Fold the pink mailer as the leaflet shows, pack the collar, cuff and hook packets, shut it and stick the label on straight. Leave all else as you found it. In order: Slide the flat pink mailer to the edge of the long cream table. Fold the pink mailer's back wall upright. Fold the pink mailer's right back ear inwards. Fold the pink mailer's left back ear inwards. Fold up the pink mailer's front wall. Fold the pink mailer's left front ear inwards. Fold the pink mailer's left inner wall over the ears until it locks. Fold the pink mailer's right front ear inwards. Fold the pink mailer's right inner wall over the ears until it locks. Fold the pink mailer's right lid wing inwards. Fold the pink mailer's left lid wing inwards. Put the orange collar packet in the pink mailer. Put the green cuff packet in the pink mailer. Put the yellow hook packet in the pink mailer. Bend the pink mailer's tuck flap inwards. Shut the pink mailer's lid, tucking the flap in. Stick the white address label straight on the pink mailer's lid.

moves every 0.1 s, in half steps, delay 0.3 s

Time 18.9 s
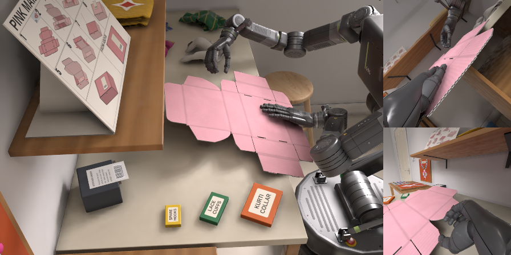C541 R522711578508570429418464456030t515524624i521569625m504569625r488570622l472572609e607718635 L574752538427568499566570473029t555395573i526356596m504346602r482355597l460378586e599715460

R481482477477486503500 L478510494495498532500t502503503i501504504e527530502
R480482463477486500500 L481508493495498525500i501504504e520522502
R479480448477482496500 L484506495495498516500i501502502e513514501
R481478438478480494500
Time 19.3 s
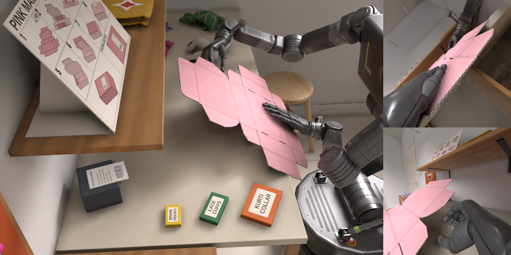C541 R519708577511558419423453456030t515524624i521569625m504569625r488570622l472572609e603719629 L569753538411545499544585472029t555395574i526356596m504346602r482355597l460378586e607724459

R492484438480478495500 L494504494497498501500t501502503i501503503
R513496445480478495500
R542512460481476493500 L496504495
R570528471482474494500 Lt502502502
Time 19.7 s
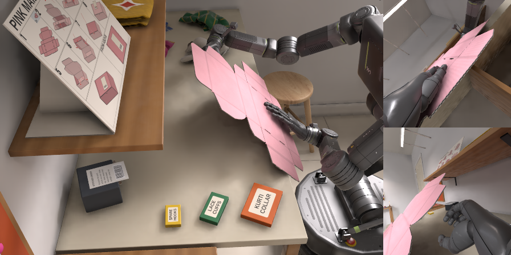C541 R515704568522544413428447455030t515524624i521569625m504569625r488570622l472572609e594715618 L567753538406533498532590471030t555396574i527356596m504346602r482355597l460378586e610728459

R583534481482472494500
R581528485481472493500
R562514490482474494500
R537500492486480496500
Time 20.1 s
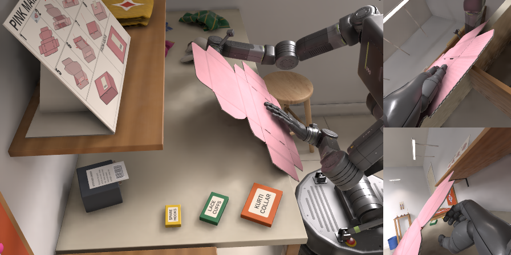C541 R522706559538531413433444451030t515524624i521569625m504569625r488570622l472572609e594718612 L567753538405532499531591471030t555396574i527356596m504346602r482355597l460378586e610728459

R516492496490486497500
hold
hold
Li501503504
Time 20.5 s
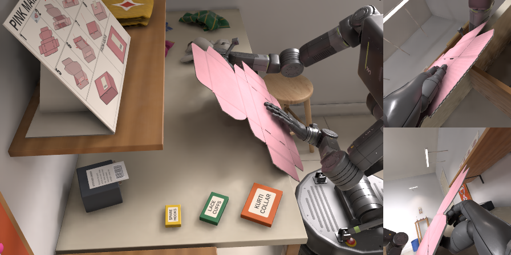C541 R535709557553519418440440447030t515524624i521569625m504569625r488570622l472572609e598725609 L567753538405532499531591471030t555396574i527356596m504346602r482355597l460378586e610728459

hold
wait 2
R501498498 Li501503503
R502498497
hold
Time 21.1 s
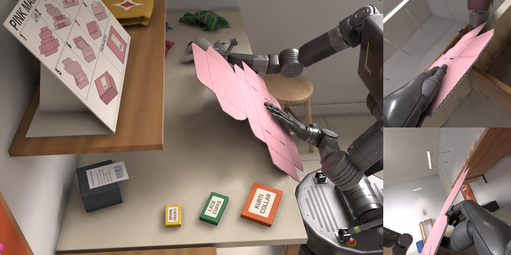C541 R536708557556517419441440446030t515524624i521569625m504569625r488570622l472572609e598724608 L567753538405532499531591471030t555396574i527356597m504346602r482355597l460378586e610728459

Lt501502502
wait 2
R501496498500500504500 L499502495497496494500t503502502
R499496497498502511500 L500502496496496486500t504502502i501503504
R497500498498504515500 L505502496498498480500t503502502
R494504499496504519500 L506502497498498476500t501502502
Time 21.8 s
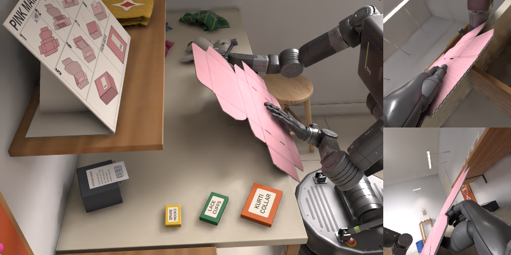C541 R536708557556517419441440446030t515524624i521569625m504569625r488570622l472572609e598724608 L567753538405532499531591471030t555396574i527356596m504346602r482355597l460378586e610728459

R494506499497504521500 L506502497497498473500
R494508499496502523500 L508502498498498468500t500501501i501505505m500502502
R494510499497502526500 L509502496498498468500e497492489
R494510499498500531500 L509502496497498466500m500504504e494490490
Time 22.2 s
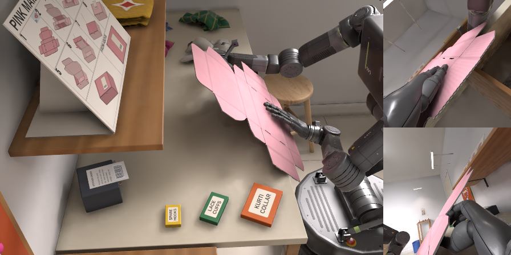C541 R535709556553521418446434448030t515524624i521569625m504569625r488570622l472572609e597723607 L569753538409541499540587472032t557397575i527355596m504345600r482355597l460378586e610727458

R497512498500498532500 L507504495497498466500t499499499e496492491
R498512499501498531500i501499500 L506504497498498464500t499498498i501507507m501504505e498494492
R500514500502498529500 L506506497498498464500m501506508
R500514500503498527500 L506506497496498463500i502507508m501507509
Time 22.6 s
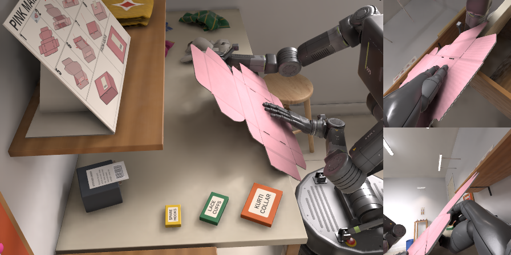C541 R533712556547528416457424451030t515524624i520570625m504569625r488570622l472572609e594721606 L572753538417556499554579472034t556398576i527354594m504343598r482354596l460378586e610726455

R501514498508494526500 L507506495495498460500i502509510m501509511r501503504
R499516497513494526500i501500501 L507506495497498454500i502510511m502508509r501504505e491488495
R499514497517492526500 L507504495496498451500m502508510
R501516498518492524500 L507506495495498449500i502510511m502509512r501505506
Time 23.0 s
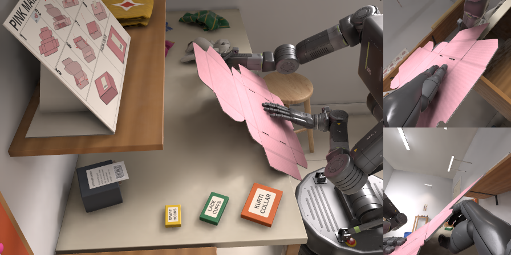C541 R532715556542537417474418450030t515524624i521569625m504569625r488570622l472572609e591717605 L575752538428569500566570473033t556396574i526354593m503341595r482352594l460378586e610726454

R502516497520492525500 L507506495495500446500i502508510m502511513r501506507
R505518496520490525500 L506506494495500446500i502509510m502511514r501507508
R507514495520488525500 L506506494495500446500i502511511m502515517r501508509e486484501
R511510493520488525500i501503500 L507508495494500450500i501511511m502515517r501509509e485484503
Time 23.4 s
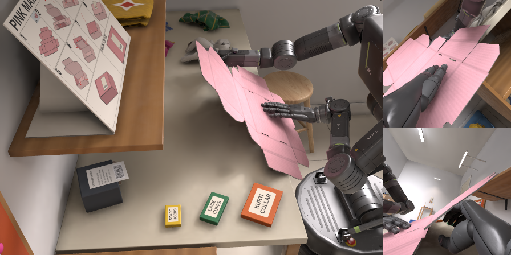C541 R532718556539551423490420441030t515524624i521569626m504569625r488570622l472572609e588712605 L579749538443582502579555474034t555396574i527354593m504340594r482351592l460378586e609724453

R518502492516486528500 L505514496493500461500i501511511r501508509
R526496495515484530500i501505500 Lm501515516r500508508
R531494495513480529500e508506514 L503524495493500477500i501510511m501516517
R531496495514480527500i502508501e505500519 Li500510510m501516516r500508508
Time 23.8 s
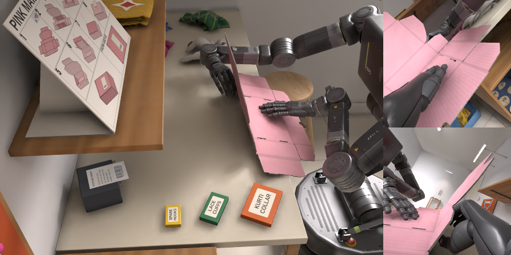C541 R533722556534566433507427432028t515524624i521566626m504569625r488570622l472572609e587710605 L581746538463593503590536474032t555396574i528356595m505343597r483353595l460378586e607722453

R529498494515480525500i502507501e503496523 Lr500507507
R527500490518482524500e502494524 Lm500514513
R524504491522484522500i501506501e502490529 L503524495i500508508
R524504491524488519500e502488529 Li499508508
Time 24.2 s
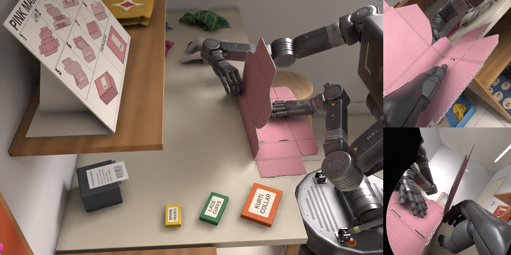C541 R537723556527578444529438427029t515524624i521567625m504569625r488570622l472572609e588711608 L581746538468595503591532474029t555396574i528357598m505347602r483358599l460378586e607721453

R517504494516492512500i500505501 Lm500513512r500505505
R509502496505498503500 Li499507507m500513511r500504505
R495498501489504491500e501498503 Lr500504504
R484496504479510481500 Lr500502503
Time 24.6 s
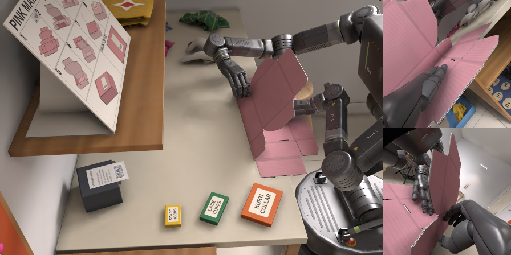C541 R541724555519589458545454424030t515524624i522570625m504569625r488570622l472572609e588709613 L581746539468595503591532474028t555396574i527358598m505347603r483358600l460378586e606721453

R474494508476516474500i500502500 Lm500513512r500501502
R473494507479520472500i500499500 Li499506507m500514512r500501501
R471496506482522471500 Lm500514513
R472500504484522472500i500498500 Lm500513512
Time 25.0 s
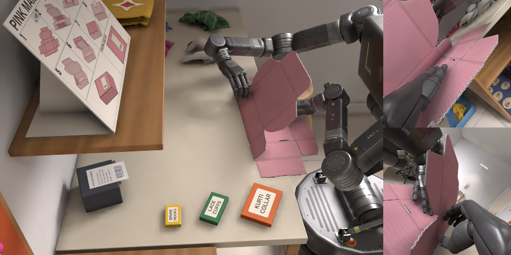C541 R541723555522586454542449425032t515524624i521573626m504569625r488570622l472572609e588708614 L581746539468595503591531474028t555396574i527357598m504347602r482358600l460378586e606721453

R477502503486518476500i500497500 Li500508508r501501500
R485502503491514481500 Lm501513513
R492502502495508488500i500497499 Lr501500499
Li500507507r501500499
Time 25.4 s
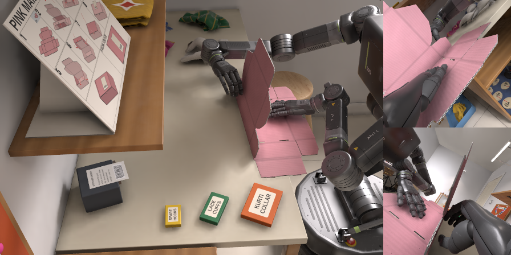C541 R536722556530574440520433428032t515524624i521572626m504569625r488570622l472572609e587708611 L581746539468595503591531474029t555396574i527357597m504347602r482357600l460378586e607721453

Li500506506r501500498
Ri500499500 Lr501500498
R500498500 Li499506506r500500498
R500498500504500500500t500499500i501500500m500501500r500501500l500501500 Lr500500497
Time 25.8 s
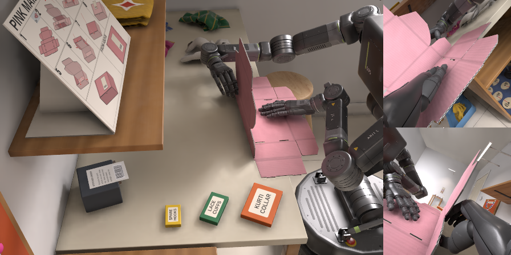C541 R534723556533568434509429431030t515524624i521570625m504569625r488570622l472572609e587708610 L581746539468595503591531474029t555396574i527357598m504347602r482357600l460378586e607721453

R500498500513500498500 Lm500513513r500499496
R502500501521502496500t500496500i501504500m500504500r500504500l500504500 Lr500499496
R501500503531504495500 Lr500500498
R501502505538504494500t500495500i500507500m500505500r500505500l500505500 Lm500513513r500501502
R501502503541504494500i500506500 Lm500514514r500501503
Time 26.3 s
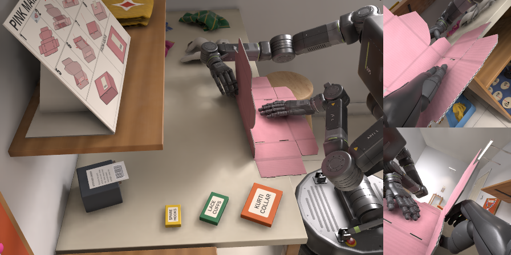C541 R533723556533570437509431428031t515524624i521570625m504570625r488570622l472572609e587708610 L581746539469595503591531474030t555396574i527356597m504346601r482356598l460378586e607721453

R501502503541504494500t500495500i499507500m500505500r500505500l500505500
R501502503541504494500i499506500 Lm501515514
R501502503537506492500t500495500i500507500m500505500r500505500l500505500e492476509 Li500508508
R502502504531510490500i500505500
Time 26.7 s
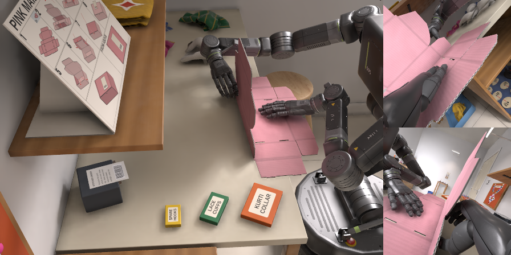C541 R534724558535582454504450413042t515519624i521576625m504575625r488575622l472577609e587705613 L582746539469595503591531474030t555396574i526356596m504346601r482356597l460378586e607721453

R504500505521516487500t500495500i500506500m500505500r500505500l501504500 Lr500500501
R508498507512524484500t501495500i500504500r500504500l500504500
R511498509505530480500t501493500i501505500m500505500r500505500l500505500 Lr500499500
R512498507499532478500t502493500i501504500r500504500l501501500 Lr500499499
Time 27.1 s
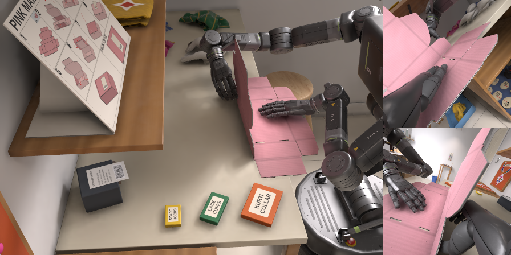C541 R534725559538589474498473404053t514514624i521584625m504580625r488581622l472583609e585701615 L582746539469595503591531474030t555396574i527356596m504346601r483356598l460378586e606721453

R515500502495532476500t502492500i501504500m500504500r500504500l500504499 Lm501515514
R515502497494534475500t503493500i500503500m500503500r500503500l500503499 Lr500501500
R516502493491532476500t503493500i500503500m500504500r500503500l500502500 Li499508508
R513502489486528476500l500501500
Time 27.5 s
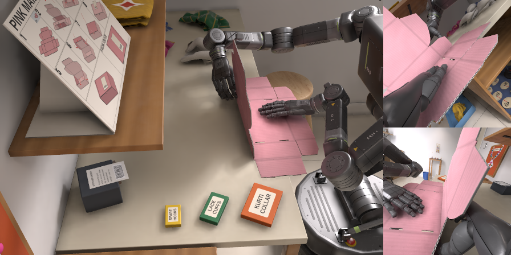C541 R536724561544585471477480405064t513509624i521589625m504585625r487586622l472588609e588704620 L581746539469595503591531474029t555396574i527357596m504346601r482355597l460378586e606721453

R513504486481526477500i500499500l500501500
R513504486478526478500i500497500 Li499508508r500499498
R513506486474526480500t500502500i500499500r500499500l500499500 Lr500499497
R510506487471524486500t500512501i500496501m500497500r500496500l500496501
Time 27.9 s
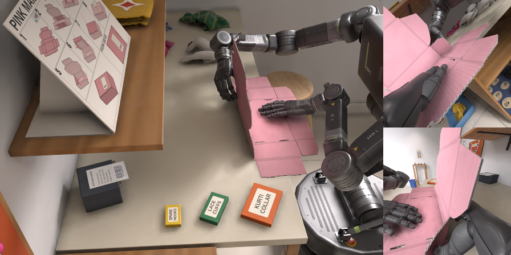C541 R539725559550575456454481413075t515501624i521593625m504590625r487589622l472590609e595711625 L581746539469595503591531474029t555396574i527357597m504347602r483356599l460378586e606721453

R510506487472524488500t500524500i500490501m500494500 Li499508509r500499497
R507506488476524490500t500519500i500491501m500495500 Lr500499496
R506504490480524491500t500507500i500492500m500496500r500497500l500498500e544532512 Li500507508
R503504490483524493500i500493499m500495500r500492500l500493500e541526513 Lr500499497
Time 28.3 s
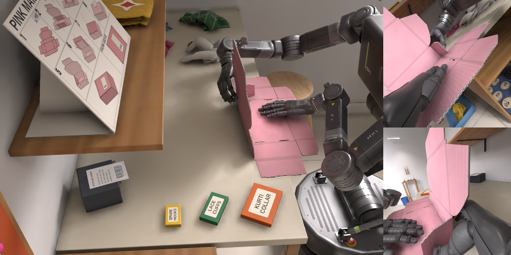C541 R541725556550559436437474427073t515502624i521591625m504590625r487589622l472589609e602719628 L581746539469595503591531474029t555396574i527357597m504347602r483356599l460378586e606721453

R503502490487522495500t500499500i500493499m500495500r500492500l500492500 Li500507507m501515514r500499500
R503502490490522494500t501502500m500495500r500493500 Li500507508r500502503
R503502490491522492500t501504499i500494500m500496500r500495500l500496500 Lr500501502
R502500492491520492500m500496500r500496500l500497500 Li500506507
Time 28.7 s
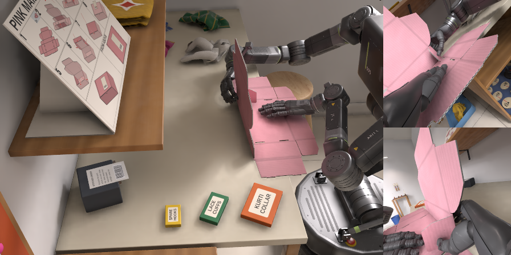C541 R541725554541546421424469443052t515516625i520583626m504583625r487583622l472585610e611726630 L582746539469595503591531474029t555396574i527356597m504347602r482355596l460378586e607721453

R501498491492518493500t501504500i500494500m500497500r500496500l500496500 Li500507508
R500498493493518492500t500505500i500494500m500497500l500497500 Li500508508
R500496493493516492500t500507499i500494499m500496499r500497500l500497500 Li500507507
R500496493493516489500t501509499i501494499m500496500r500497500l500497500
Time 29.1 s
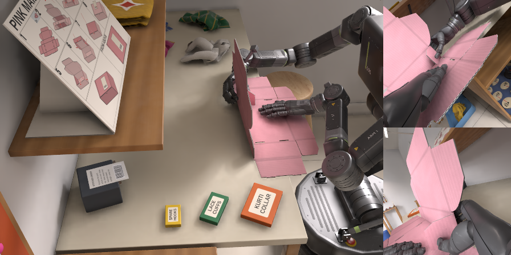C541 R541725552530538412415469457045t515518624i520579625m504578625r487575622l472578610e618730632 L582746539469595503591531474029t555396574i527356597m504346602r482355597l460378586e607721453

R498496492493516489500t501509499i501493499m500495500r500497500l500497500 Li500506506
R497496494493516489500t501509499i501493499m500496500r500497500l500497500 Li500507506m501516514
R497494494493514492500t501508498i500492499m500495499r500496500l500496500
R499494495493516492500t500509498i500491499m500495499r500496500l500496500
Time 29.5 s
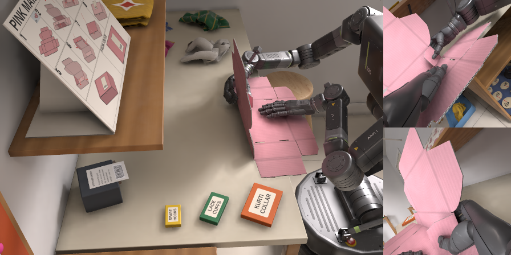C541 R541725551522532408409473469035t515523624i520574625m504573625r488572622l472574610e622732633 L581746539469595503591531474029t555396574i527356597m504346602r482355597l460378586e607721453

R499494495495512493500t500508498i500491498r500496500l501496500 Lm501516515
Rt500508498i500492498m500496499r500497500l501497500 L503522495495500485500m501517516
R499496497498502499500t501508498i500492498m500496500r500497500l500497500 Li500506507
Rt501508498i500492498l500497500
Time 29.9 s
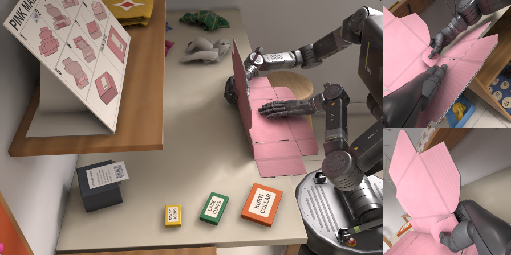C541 R540724550514526404404479481021t516531622i521568624m504568624r488567622l472569610e625733634 L581746539469595503591531474029t555396574i527357596m504346601r482355597l460378586e607721453

R500500500500500500500t501507498i500492498m500496500r500497500
R500500500t500502500i500497500m500498500r500497500l500497500 Li499508508
Rt500499501i500499500m500499500r500498500
R500500504500502500500m500501500r500501500l500501500
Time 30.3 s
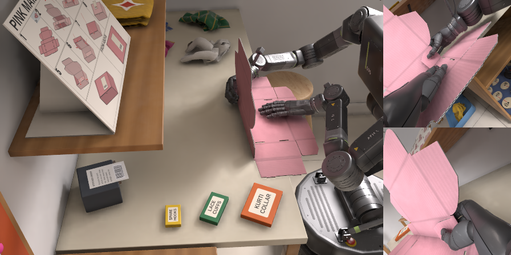C541 R540723549511524404403480484008t516539621i521562623m504563624r488564622l472566610e625733635 L581746539469595503591531474030t555396574i527356596m504346601r482355597l460378586e607721453

R500500512499502497500t500501499i500499499l500501500 Li500508509
R499500534t500501499i500500499m500502500r500503500l500503500 Li500509509
R496498558t500500499i500500499m500503500r500503500l500503500
R492498577502500501500t500498500i500501500m500503500r500503500l500503500 Li500508509
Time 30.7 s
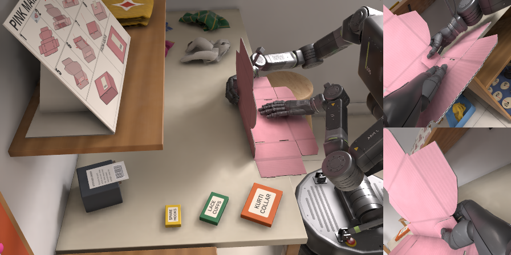C541 R540723549511525404403480484008t516538622i521562624m504561624r488561622l472563610e626733635 L581746539469595503591531474029t555396574i527357596m504346601r482355597l460378586e607721453

R493496587505502503500t500496500i500501500m500504500r500504500l500504500 Lm501517516
R496494595513502505500t500497500i500501500e519470546
R500488599522504510500t499494502i500502501m500504501r500505500l500506500 L503520495i500507507
R502488587523504509500t499492502i500503501m500503501 L503510495495500488500
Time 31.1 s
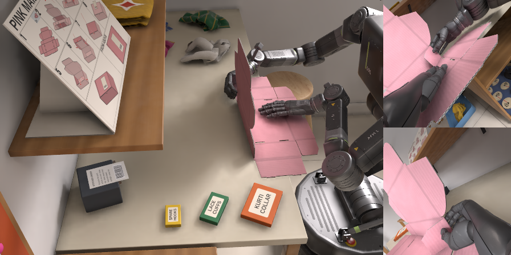C541 R539723559511524404403481485011t516538621i521565624m504564624r488565622l472567610e628731638 L581746539469595503591531474029t555396574i527357597m504346602r482355597l460378586e607721453

R502490564518502508500t499491502i500503501m500503501l500503500 L502500497495500493500
R501492533511500504500t500493502 L502492497498500496500i500507507m501517515
Rt500495501i500502500 L502486497499500497500
L502490497499500497500i500504504m501515512
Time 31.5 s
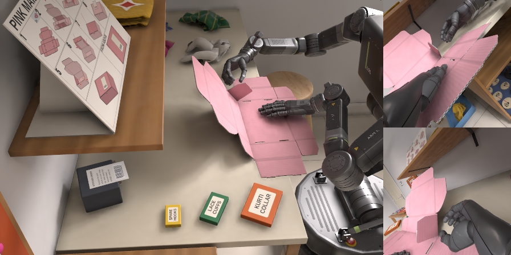C541 R539722579506536407404478485021t516532623i521567625m504568624r488570622l472572610e632725648 L582746539468595503591531474029t555396574i527357598m504347603r482355597l460378586e607721453

Ri500501500 Li500498498m501511509
Rt500499500 Li500494494m500508506
L504502498i500493493m500506504
Li500495495m500504503
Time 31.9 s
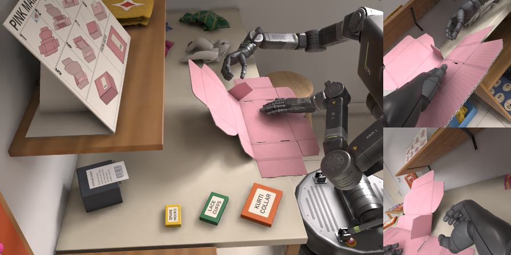C541 R539722583506541409404477484030t515524624i521570625m504570625r487571622l472573610e633723650 L581743539467594503591533474021t555396574i527364605m505356612r482355597l460378586e606721454

R503494499 L504498498m500503502e507504500
R503484499e503496490 L504488498m500502501e527514502
R503468499501500503500e503490483 L504474498500500500500m500501500e545514503
R504456498e503478479 L501458498m500495495e555504504
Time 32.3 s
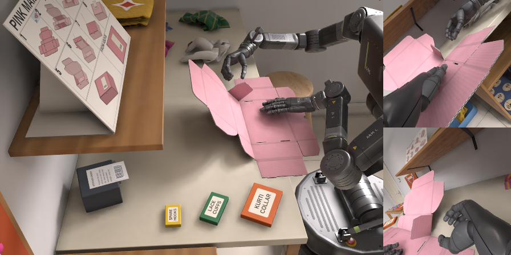C541 R539722583506541409404477484031t515524624i521570625m504570625r487571622l472573610e633723650 L581743539467594503591532474024t555396574i527357598m505357612r482355597l460378586e606721454

R504446498e502466480 L501448498m500491492e556490507
R501440498e499460481 L501440498m500492492e551484511
R501446498e501460482 L501446498m500494494e545478510
R500454500e502460485 L501452498m500496496e537472508
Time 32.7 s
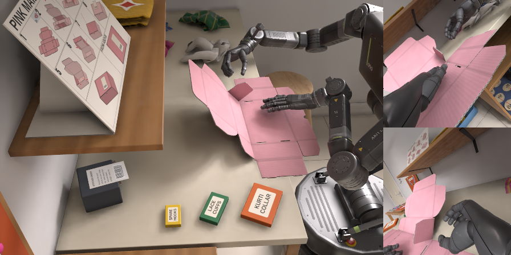C541 R539716583505541409404476484031t515524624i521570625m504570625r487571622l472573610e633720648 L581738539467594502591532474024t555396574i527356597m505357612r482355597l460378586e613723455

R501458498e504460486 L501456498e534468506
R501456498e503460488 L503454499e533470507
R501454498e503460488 L501454498e533470507
R501454498e503458488 L501454498e532470509
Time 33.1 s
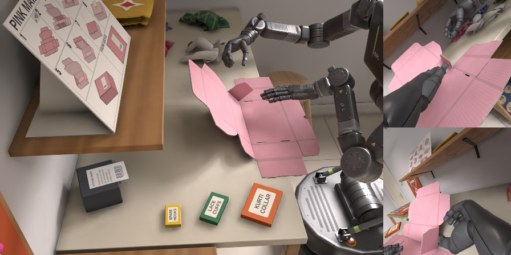C541 R539705583505541409404476484031t515524624i521570625m504570625r487571622l472573610e633712644 L581727539468595502591532474029t555396574i527356597m505348603r482355597l460378586e622718456

R501454498e503458488 L501456498e530468508
R501454498e502458489 L501454498e529468510
R502456497e503458488 L501456498e529468510
R501456498e500460488 L501456498e531470514
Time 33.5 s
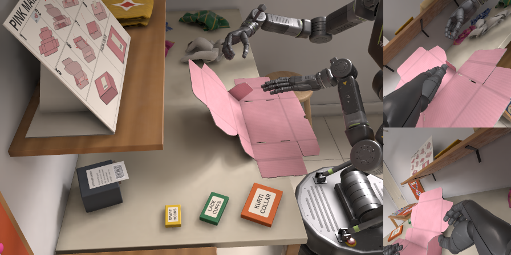C541 R539696583505541409404476484031t515524624i521570625m504570625r487571622l472573610e634704642 L581718539467595502591532474029t555396574i527356597m505347602r482355597l460378586e628712458

R499458497e500460488 L501458498e533472515
R499456497e500460488 L501456498501500498500e536474518
R501464498501500498500e501462487 L501464498e540476519
R501474498e502470485 L501474498e543482518
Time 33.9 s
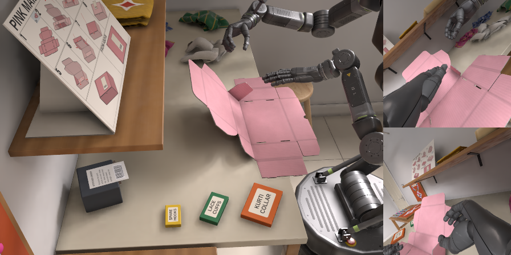C541 R539688583505541409404476484031t515524624i521570625m504570625r487571622l472573610e634695639 L581710539467595502591532474029t555396574i527356597m505347602r482355597l460378586e634706460

R501486498e501486487 L501488498e538496518
Le524506514
R501498498 L501498498
hold
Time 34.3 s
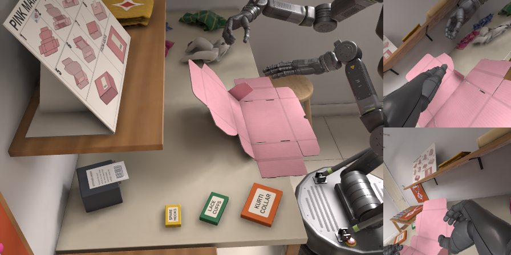C541 R539681583505541409404476484031t515524624i521570625m504570625r487571622l472573610e634688637 L581702539468595503591531474029t555396574i527356597m505347602r482355597l460378586e642701464

hold
hold
Lt502501500i500501500
Lt516514509i498507508m499504505r500501502
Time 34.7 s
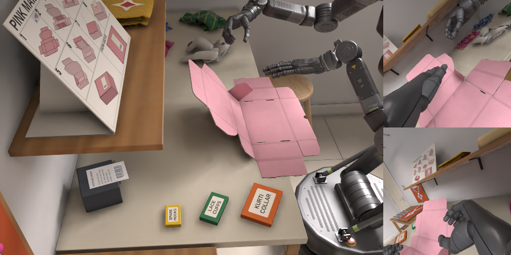C541 R539680583505541409404477484031t515524624i521570625m504570625r487571622l472573610e634688636 L581702539468595503591531474029t555396574i527356597m505347602r482355597l460378586e645702466

Lt523542526i497515515m499517514r501509509l501502502
Lt506571543i495531523m499531519r503522518l504504506
Lt466590543i496531520m500536517r504529520l508510511
Lt445578526m500527510r504521513l510516514
Lt452546509m500518504r502516507l507513511
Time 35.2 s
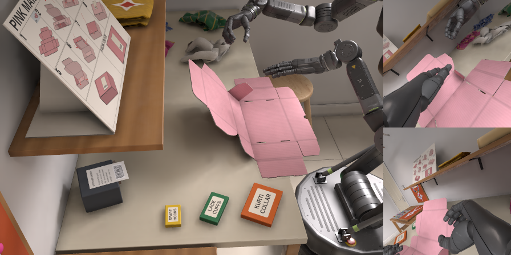C541 R539680583505541409404477484031t515524624i521570625m504570625r487571622l472573610e634687636 L581702539468595503591531474037t570409583i525363604m504352608r483357600l461378586e645701466

Lt476525497r501511503
Lt492511497l501503502
R500498496502498501500 L497504494499502497500t493506498i500501500m500501500
R502502492504494505500 L486516480500506493500l501498499
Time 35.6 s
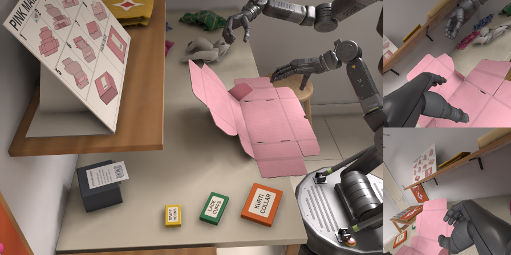C541 R539680583505541409404477484031t515524624i521570625m504570625r487571622l472573610e634687636 L581702539468595503591531474096t528502626i521393624m504390625r487386620l470392600e645701466

R503504488510488511500 L470534464496510486500t495490501i500504501m500505500r500505500l501504502
R503508483516482516500 L453554445495516481500t498484501i500509501m500511500r500511500l500509504
R503510479520476521500 L443568434494520475500t500484501i500514501m500513500r500513500l500509504
R504514477522474522500 L438576427495522474500t500487500i500513500m500513500r500513500l500506503
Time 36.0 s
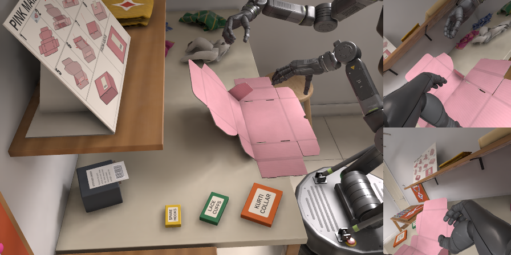C541 R539681583506542410405476482031t515524624i521570625m504570625r487571622l472573610e633687635 L581704538470595503591529472096t517513623i521395624m504394625r487393621l472398603e645701464

R506514478523474520500 L441572431495522474500t500487500i500512500m500512500r500513500l500507502
R506514478523476520500 L447568436496520475500t500493500i500513500m500512500r500513500l500510502
R509512477522474522500 L459560451498516480500t500493500i500512500m500512500r500512500
R509514477524474523500 L478550471t500495500i500505500m500505500r500505500l500506500
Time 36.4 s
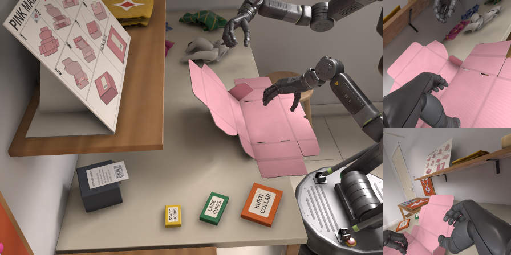C541 R540684580513554417412467465031t515524624i521570625m504570625r487571622l472573610e628685634 L571717526486599501590513459073t515495624i521408625m504407625r487407621l472406607e641696452

R509512477524474523500 L494538490499504497500t500496500i500503500m500505500r500504500l500505500
R509512477522474522500 L503526499t500501500m500500501
R509514477522474522500 L504518500500500500500t500497500i500504500m500502500
R506514478523474520500 Lt501490499i500506499m500503499
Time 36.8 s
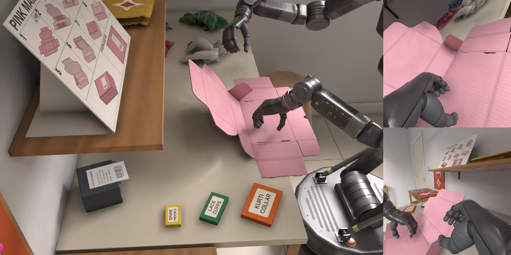C541 R541688576518569430426462444031t515524624i521570625m504570625r487571622l472573610e623683632 L562730516500600500586500450049t515486624i521422625m504421625r487421621l472417609e637691447

R504514477523476520500 Lt501485498i500508499m500504499
R505514475523476520500
R505516475522474522500 Lt502488499i500503500m500502500
R507516476522474522500 Lt501493500i500500501m500500501
